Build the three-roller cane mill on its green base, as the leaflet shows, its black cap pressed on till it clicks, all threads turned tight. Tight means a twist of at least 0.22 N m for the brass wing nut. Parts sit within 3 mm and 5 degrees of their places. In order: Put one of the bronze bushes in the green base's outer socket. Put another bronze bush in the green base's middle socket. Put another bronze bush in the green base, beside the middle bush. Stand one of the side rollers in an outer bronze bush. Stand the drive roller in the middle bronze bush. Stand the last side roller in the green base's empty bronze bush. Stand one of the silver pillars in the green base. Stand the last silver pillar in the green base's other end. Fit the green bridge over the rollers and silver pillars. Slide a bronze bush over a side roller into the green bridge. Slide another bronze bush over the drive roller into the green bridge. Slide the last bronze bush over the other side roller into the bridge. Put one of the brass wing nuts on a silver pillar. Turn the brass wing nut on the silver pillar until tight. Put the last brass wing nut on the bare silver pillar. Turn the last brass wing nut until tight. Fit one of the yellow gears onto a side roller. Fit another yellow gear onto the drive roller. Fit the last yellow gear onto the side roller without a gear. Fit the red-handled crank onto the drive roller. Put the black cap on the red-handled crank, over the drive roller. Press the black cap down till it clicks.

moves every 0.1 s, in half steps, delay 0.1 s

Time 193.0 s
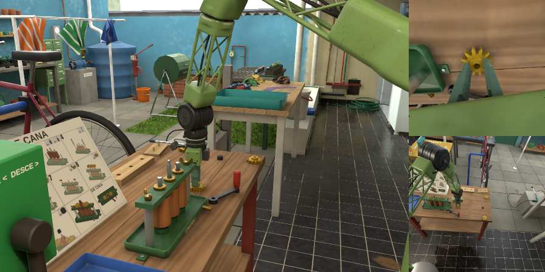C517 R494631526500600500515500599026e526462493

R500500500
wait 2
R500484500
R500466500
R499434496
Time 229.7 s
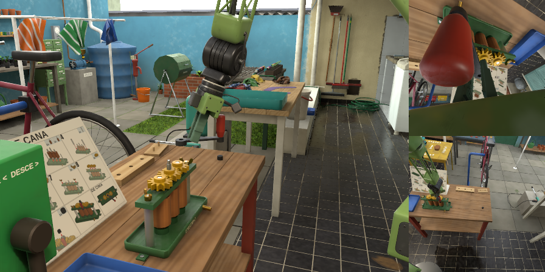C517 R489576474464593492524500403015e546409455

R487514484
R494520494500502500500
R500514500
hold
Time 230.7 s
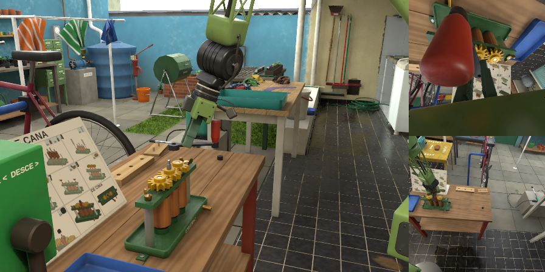C517 R487579471463593493518500402015e543411454

R488530496501500497500
R485540496501498497500
R487540494501498497500
R491532497
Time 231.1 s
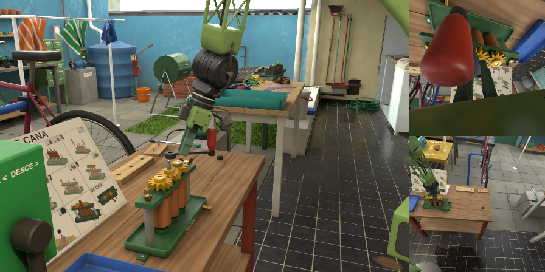C517 R484586470464593493519500402015e536417456

R497526499
R501520502
R501520502
R500514500
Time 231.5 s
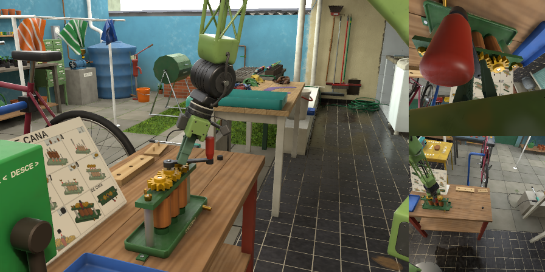C517 R484591470465593493519500402015e532421458

hold
R502498499
hold
hold
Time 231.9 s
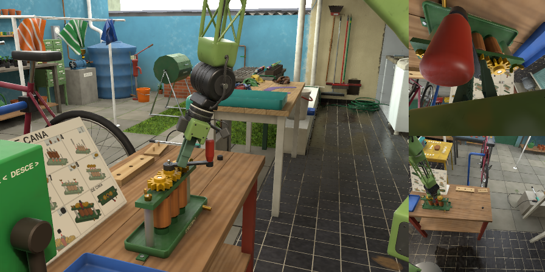C517 R484592470465593493519500402015e532421458

R502498499499500503500
R500500500499500506500
R500500500498500508500
R500500500498500508500
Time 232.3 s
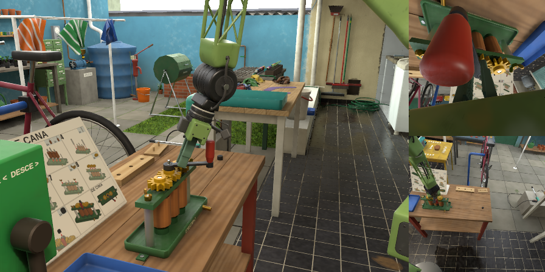C517 R484592470461592493519500402015e532422460

hold
hold
hold
R502500499500500500514
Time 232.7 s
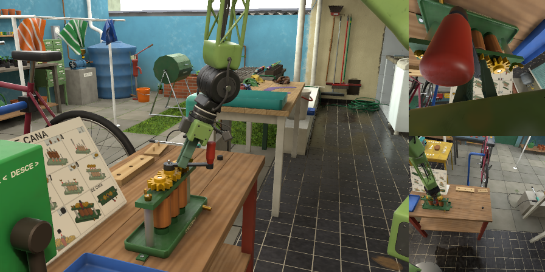C517 R484592470459591492519500402015e532422461

hold
R500500500
hold
R500492500
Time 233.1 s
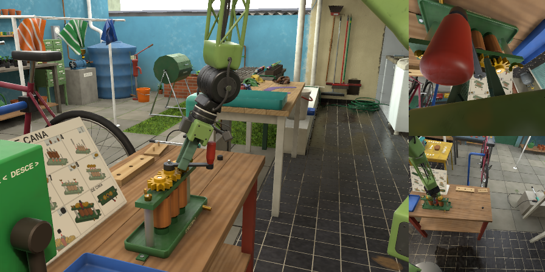C517 R484592470459591492519500402029e532422461

R500474500
R502452503
R504434509
R507436524502498499500
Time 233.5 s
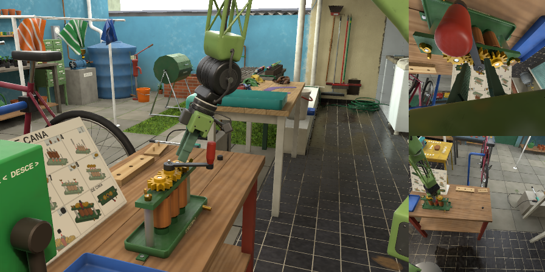C517 R484583471459591492519500402029e539415457

R511460546502496496500
R516492568503496493512
R522518588503494491500
R526532598505492489500
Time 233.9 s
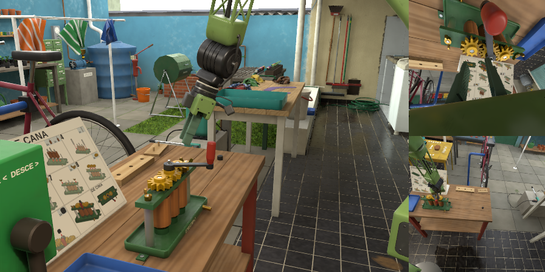C517 R488579484463593493522501403041e545413463

R527540602506492491500
R527540602506494491500
R527538602505494489500
R527538602503492491500
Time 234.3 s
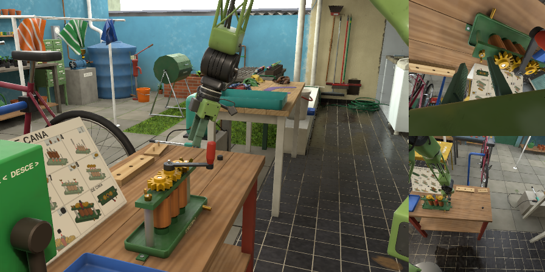C517 R493588507471595494528503404041e546422478

R527540602503492491500
R530540603505492489500
R527538602506492491500
R527538602504494492500
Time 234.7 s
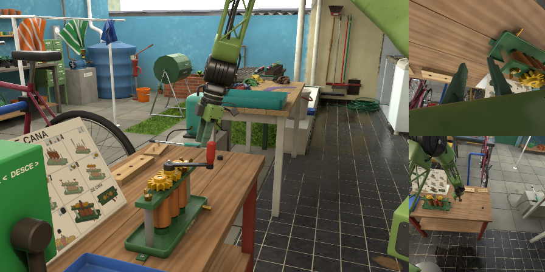C517 R499596529478597495534503406041e548432493

R527538602503494491500
R527540602505492489500
R527538602505492489500
R527538602503494491500
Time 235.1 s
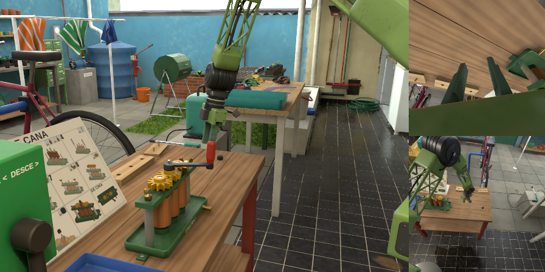C517 R505605551485599497539503408041e550443506

R527538602503492491500
R527538602503492491500
R527538602503492491500
R527538602503494491500
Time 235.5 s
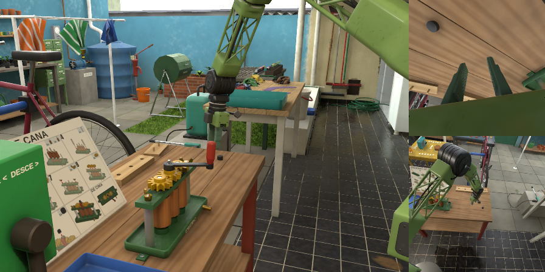C517 R511613574492600497545501411041e553456519

R527538602505494489500
R525536592504492492500
R520534578503492493500
R515532555503496493500
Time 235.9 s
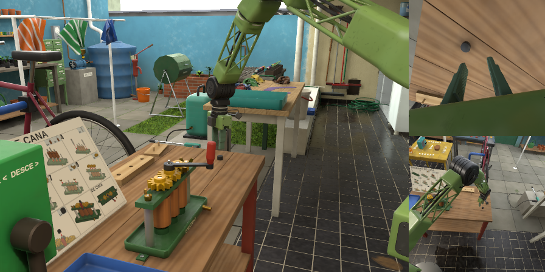C517 R516621594499600499550500413041e556470529

R507530529
R501522509
hold
hold
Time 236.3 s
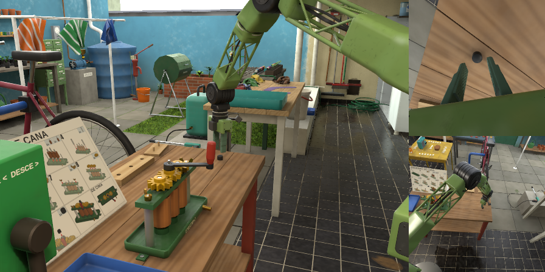C517 R517625598500600500550500413041e555476531

hold
hold
R502518499
R504534499
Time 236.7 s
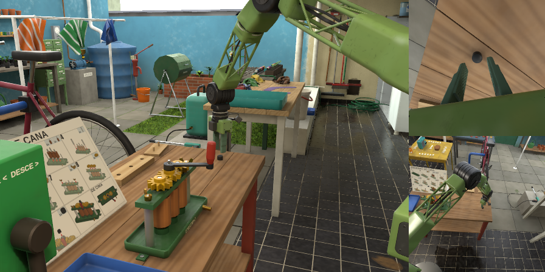C517 R517626597500600500550500413041e555476532

R503540501
R500532500
R500520500
hold
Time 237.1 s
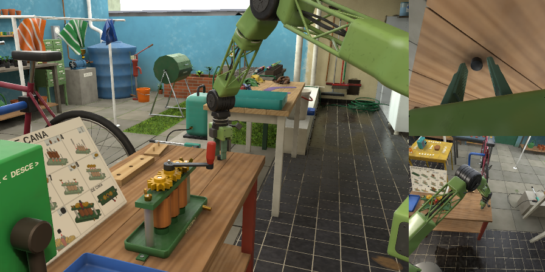C517 R517634597500600500550500413041e554481534

hold
R500498500500500500460
R500500500500500500460
R500500500500500500460
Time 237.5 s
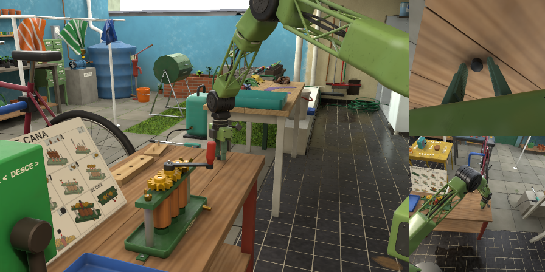C517 R517633598500600500550500413031e554481534

hold
hold
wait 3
R499490498
R497478492500498500500
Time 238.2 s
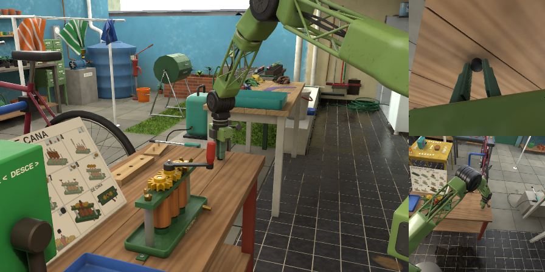C517 R517633597500600500550500413023e554481533

R490472471500494500500
R485472448500492500500
R476468424500488500500
R473462412500486500500
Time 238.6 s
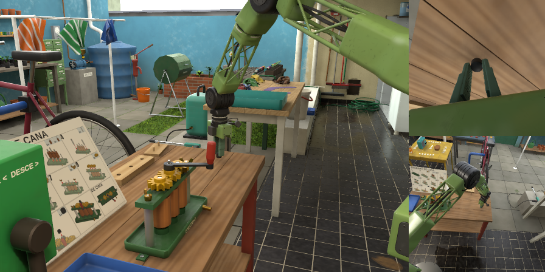C517 R515628589500600501554500416023e552471527

R472460406498486501500
R469460406497486499500
R469458406499484498500
R470458404500484500500
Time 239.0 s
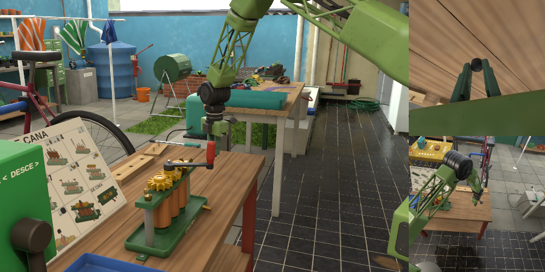C517 R509619569500600500563500422023e546458515

R472458406498486501500
R472458406497486499500
R470460407499486498500
R470460404500484500500
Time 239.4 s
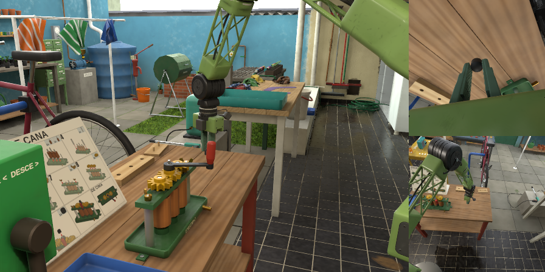C517 R502610549500600500571500430023e541446501

R472460406500484500500
R472460406500486500500
R469458406497486499500
R469458406497484499500
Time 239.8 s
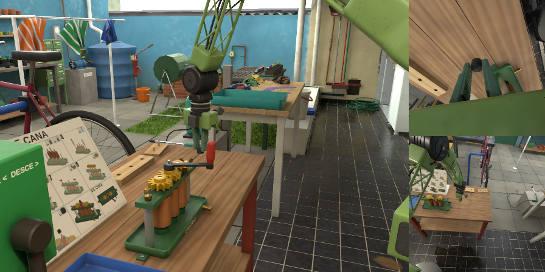C517 R496601528500600501579501438023e537436486

R472460406500484500500
R472460406500486500500
R472460406499486498500
R470460407497486499500
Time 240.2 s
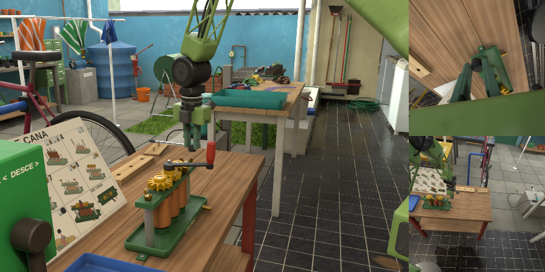C517 R490592507500600501585500448023e534427471

R469460406498484501500
R472458406500484500500
R472460406500486500500
R472462411500486500500
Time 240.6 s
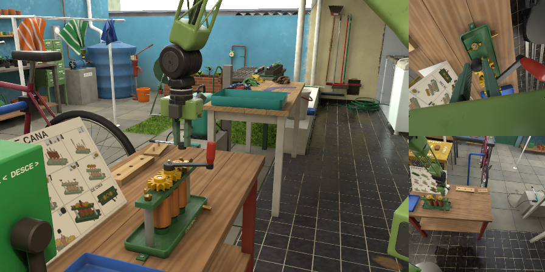C517 R483583487500600501591500458023e533419455

R476470427498488501500
R481480446497492499500
R491498468499496498500
R495510484500498500500
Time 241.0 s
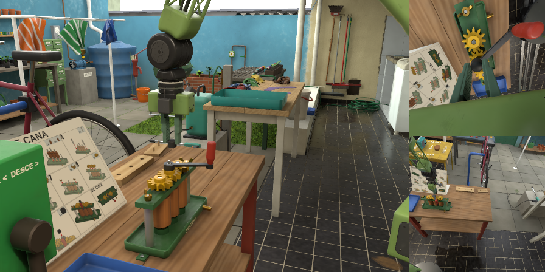C517 R479578473500600500594500465023e532415446

R498510494
R500504500
hold
hold
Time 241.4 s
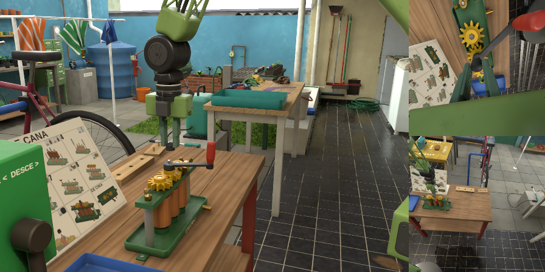C517 R479579471500600500594500466023e531416446

hold
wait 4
R498510494
R498520489
R495526489
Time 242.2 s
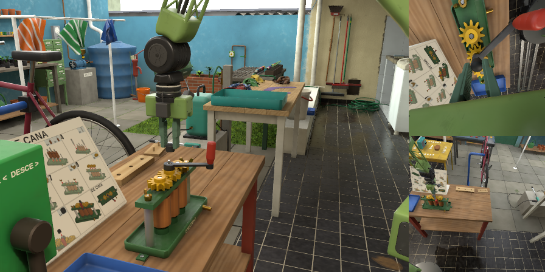C517 R478581470500600500594500465023e529417445

R495524489
R497522492
R499518496
R499516498
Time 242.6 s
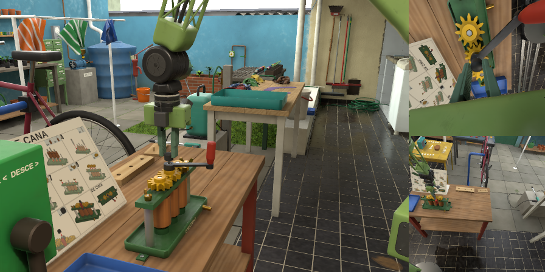C517 R478586469500600500594500465023e526420446

R500512500
R500508500
hold
hold
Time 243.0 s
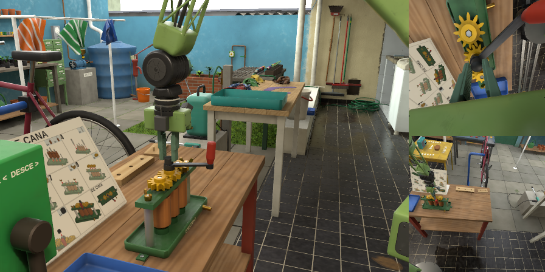C517 R478588469500600500594500465023e525421446

hold
R500508500
R499514498
R499522498
R500528500
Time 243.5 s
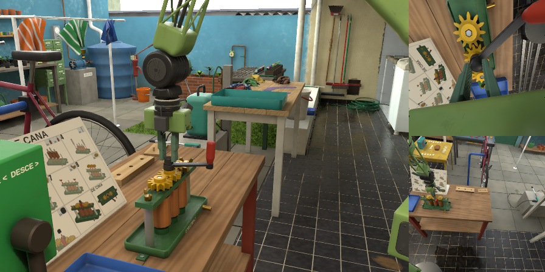C517 R478589468500600500594500466023e524422446

R502524499
hold
hold
hold
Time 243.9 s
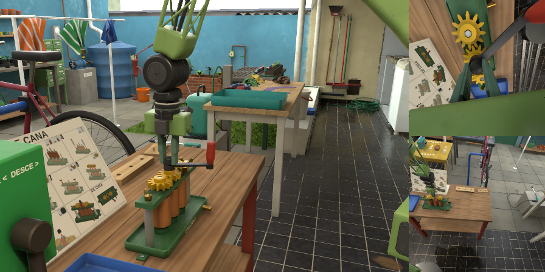C517 R478590468500600500594500465022e524423447

R497508499
R497504499
R497500499
R497498499
hold
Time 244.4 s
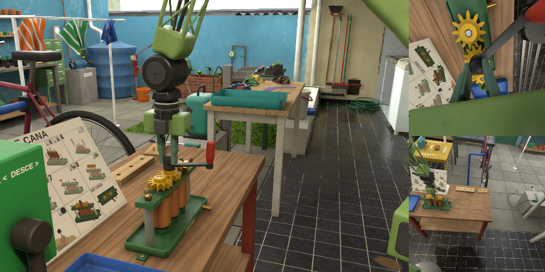C517 R477590468500600500594500465022e524423447

R499498498
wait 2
R500488500
R500476500
R503466505
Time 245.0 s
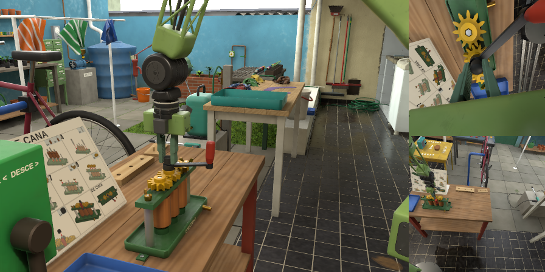C517 R477588468500600500594500465022e525421446

R506462513
R507466514
R506472513
R503486508
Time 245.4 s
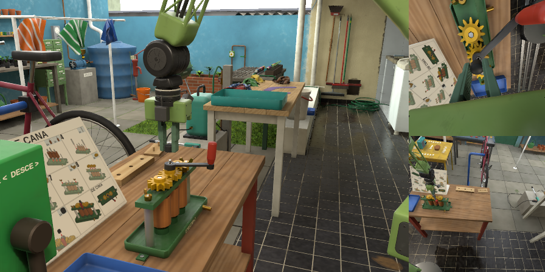C517 R478580470500600500594500466022e530416445

R502496503
hold
hold
hold
hold
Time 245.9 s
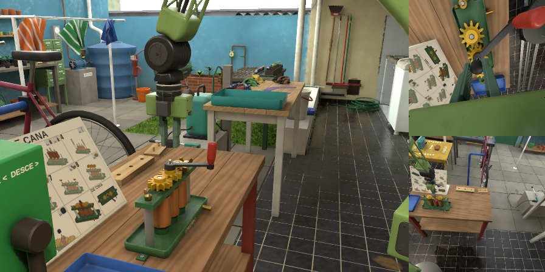C517 R479579471500600500594500465022e531416446

hold
R498512497
R497524492
R497534488
R499534488
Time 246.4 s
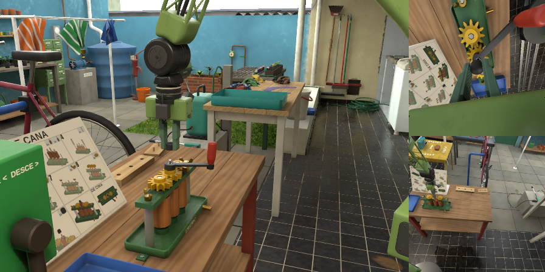C517 R478583470500600500594500465022e528419446

R499528491
R498522497
R499516498
R497512499
